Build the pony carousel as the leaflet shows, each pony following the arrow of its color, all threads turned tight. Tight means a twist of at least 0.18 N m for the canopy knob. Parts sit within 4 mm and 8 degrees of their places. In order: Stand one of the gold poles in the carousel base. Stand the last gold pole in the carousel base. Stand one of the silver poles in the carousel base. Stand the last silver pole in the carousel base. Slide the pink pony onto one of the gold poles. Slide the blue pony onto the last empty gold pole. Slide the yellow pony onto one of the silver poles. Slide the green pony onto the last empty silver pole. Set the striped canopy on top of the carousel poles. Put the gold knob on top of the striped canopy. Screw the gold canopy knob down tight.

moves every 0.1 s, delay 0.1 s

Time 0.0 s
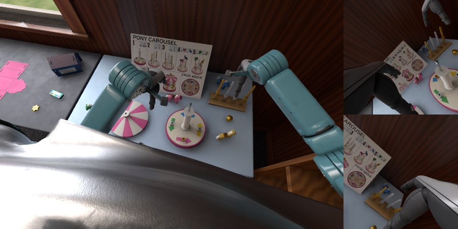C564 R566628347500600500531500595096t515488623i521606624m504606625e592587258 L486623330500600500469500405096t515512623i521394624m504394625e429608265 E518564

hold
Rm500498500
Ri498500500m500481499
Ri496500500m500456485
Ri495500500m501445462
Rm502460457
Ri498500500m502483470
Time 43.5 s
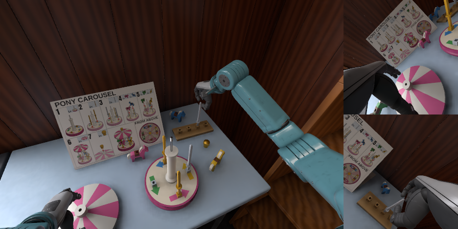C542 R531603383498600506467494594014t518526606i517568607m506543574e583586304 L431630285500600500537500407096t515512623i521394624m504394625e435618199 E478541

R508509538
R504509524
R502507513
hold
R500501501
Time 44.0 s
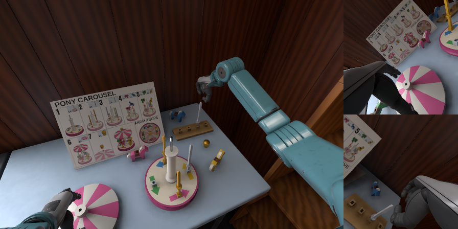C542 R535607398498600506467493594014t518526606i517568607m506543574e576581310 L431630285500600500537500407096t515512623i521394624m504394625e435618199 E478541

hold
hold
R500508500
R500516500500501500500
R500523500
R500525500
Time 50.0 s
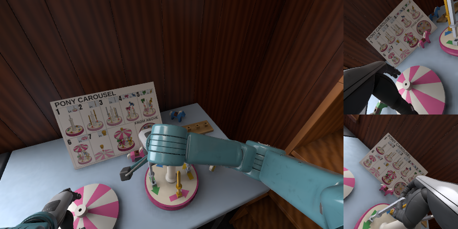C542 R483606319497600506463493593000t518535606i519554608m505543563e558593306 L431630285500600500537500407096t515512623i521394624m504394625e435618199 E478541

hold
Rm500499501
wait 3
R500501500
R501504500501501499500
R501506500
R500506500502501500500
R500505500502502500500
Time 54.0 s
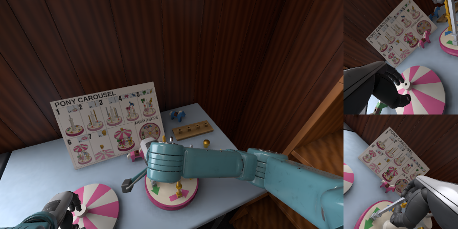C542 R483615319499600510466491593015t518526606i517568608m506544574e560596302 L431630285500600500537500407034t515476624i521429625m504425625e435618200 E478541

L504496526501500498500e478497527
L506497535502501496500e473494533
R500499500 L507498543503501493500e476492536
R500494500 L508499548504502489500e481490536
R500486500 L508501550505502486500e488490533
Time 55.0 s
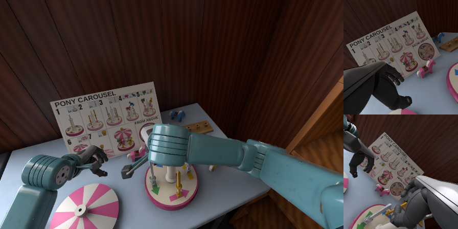C542 R485602322498599511466488593015t517526606i517568608m506544574e558591307 L440630327532594510532499405042t515482624i521425626m504424625e418609231 E478541

R522442532510499504500 L510510538506502484500e495487521
R523442531511499504500 L509510530505501487500e498490518
R524441530512500505500 L509509524504501490500e499491515
R525441529513500505500 L508509516503501493500e500493511
R527441528514499505500 L505507510502501496500
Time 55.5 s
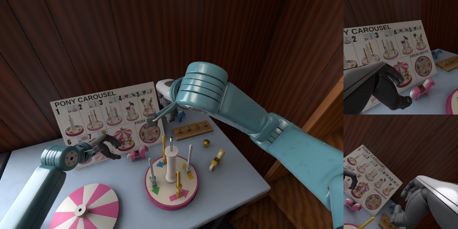C542 R496572339490595529466470589015t517526606i517568608m506544574e567577315 L446634345555582516529499404042t515482624i521425626m504424625e416602242 E478541

R529442526515499506500 L503505505501500498500
R530442525516500507500
R531446522517500507500e533483495
R532452519518499508500
R532466514518499508500
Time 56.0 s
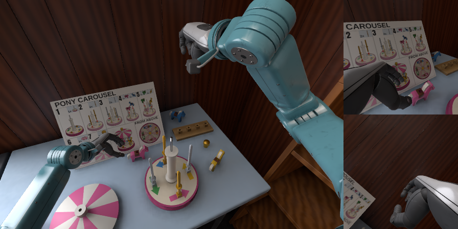C542 R511542353480582553470443577015t517526606i517568608m506544574e581565316 L447636348558580517528500404042t515482624i521425626m504424625e417601244 E478541

R529483508516500507500
R521504503513500505500
R514521501509500504500
R507528499505500502500
R503524499
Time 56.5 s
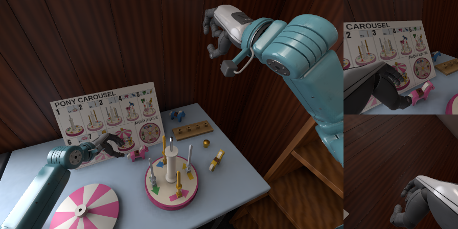C542 R523535358472564572477423559015t517526606i517568608m506544574e599570304 L447636348558580517528500404042t515482624i521425626m504424625e417601244 E478541

R501514500
R500506500500500500500
hold
hold
L501501500
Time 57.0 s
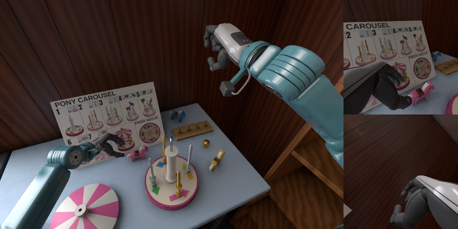C542 R524542357471562573477422558015t517526606i517568608m506544574e603574298 L447636348558580517528500404042t515482624i521425626m504424625e417601244 E478541

L506507501
L512515503
L517521505
L518524505
L516521504501500499500
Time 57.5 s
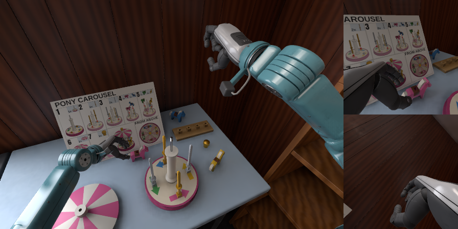C542 R524542357471562573477422558015t517526606i517568608m506544574e603574298 L453643349558580517528500404042t515482624i521425626m504424625e420602246 E478541

L512516503
L506509502500500500500
hold
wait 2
Lt500495500i500506500m500505500
hold
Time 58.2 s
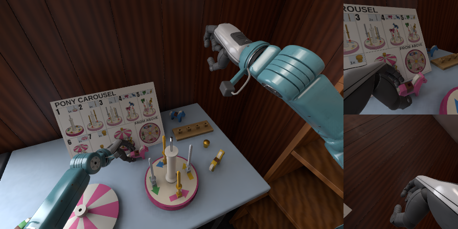C542 R524542357471562573477422558015t517526606i517568608m506544574e603574298 L457649351558579517528500404042t515482624i521425626m504424625e425602248 E478541

Lt500495500i500506500m500505500
Lt500496500i500506500m500505500
Lt500497500i500506500m500505500
Lt500497500i500506500m500505500
Lt500497500i500506500m500505500
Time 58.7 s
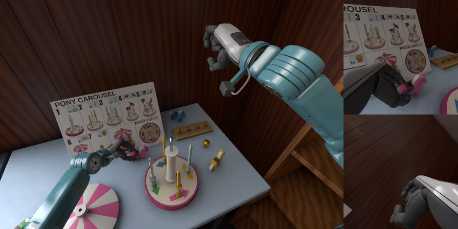C542 R524542357471562573477422558015t517526606i517568608m506544574e603574298 L457649350558579517528500404027t515475624i521434626m504432625e425602248 E478541

Lt500496500i500506499m500505500
Lt500496500i500507499m500505500
Lt500501500i500501500m500505500
Lm500505500
Lt500498500i500502500m499500500
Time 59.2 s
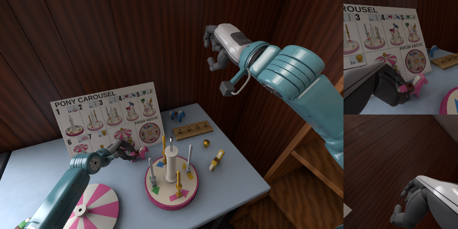C542 R524542357471562573477422558015t517526606i517568608m506544574e603574298 L457649350558579517528500404018t515473625i521441626m504440625e425602248 E478541

Lt500491498i500506498m500500499
Lt501485497i499509497m500502499
Lt501482495i499511496m501505498
hold
L500495500i500512496m500506498
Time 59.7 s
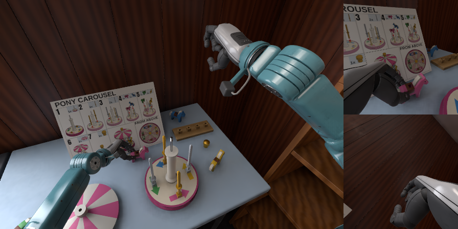C542 R524542357471562573477422558015t517526606i517568608m506544574e603574298 L457649350558579517528500404015t515471624i521442626m504441625e425602247 E478541

L500487500
L501475498
L502462494
L504450487e480499492
L507443479e471495492
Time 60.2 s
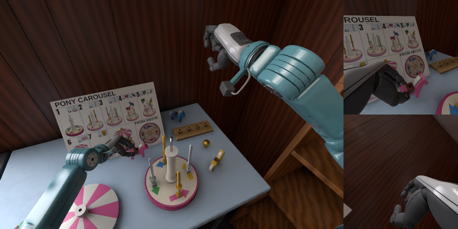C542 R524542357471562573477422558015t517526606i517568608m506544574e603574298 L457639349558580517528500404015t515471624i522442626m504441626e423603246 E478541

L510442472e475495491
L514443468e485498492
L518445465e492499495
L521448462500499500500e497499499
L524451462500498500500
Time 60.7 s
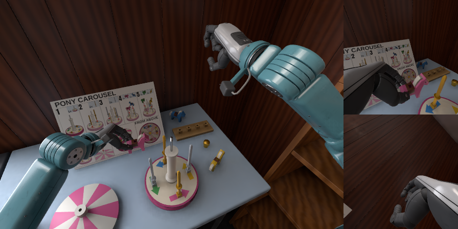C542 R524542357471562573477422558015t517526606i517568608m506544574e603574298 L463610335558580518529500404015t515471624i522442626m504441626e413601242 E478541

L529454462499498499500e504495511
L535458462499498499500e501487520
L541463462499498500500t503483495m500506497e497476529
L546473466499498500500e500470535
L550485472499498500500e509470537
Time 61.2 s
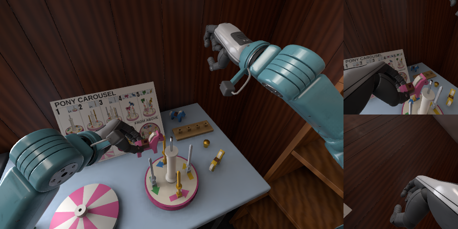C542 R524542357471562573477422558015t517526606i517568608m506544574e603574298 L479587315557579521533500406015t515471624i522442626m504441625e413596249 E478541

L548501480500497500500e515477530
L541517489500498500500e518491516
L528528495499499500500e514506501
L515532498e506513491
L506528500e499512489
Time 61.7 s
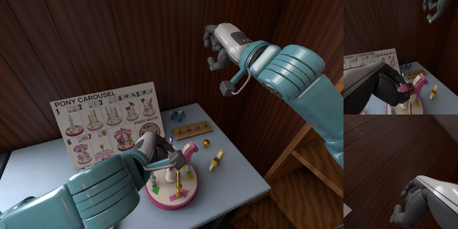C542 R524542357471562573477422558015t517526606i517568608m506544574e602574298 L500589306556580523537500407015t516472624i522442626m504441625e420589260 E478541

L501522500e496509490
L500514500
hold
L500501500
hold
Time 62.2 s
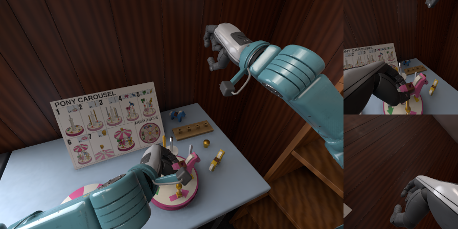C542 R524542357471562573477422558015t517526606i517568608m506544574e603574298 L502599306556580522537500407015t516472624i522442626m504441625e420593256 E478541

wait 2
L498501501501499499500
L496503501
L495504501501499499500
L495505501501499498500
L496505501
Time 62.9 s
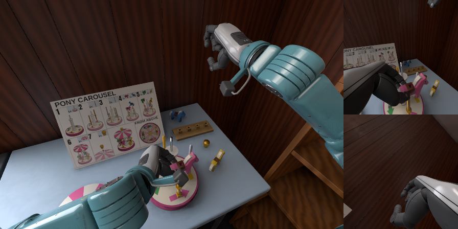C542 R524542357471562573477422558015t517526606i517568608m506544574e603574298 L500600306557579524538500408015t516472624i522442626m504441625e418593255 E478541

L498505501501500499500
L499505500
L500506500
L500506500
L500506500
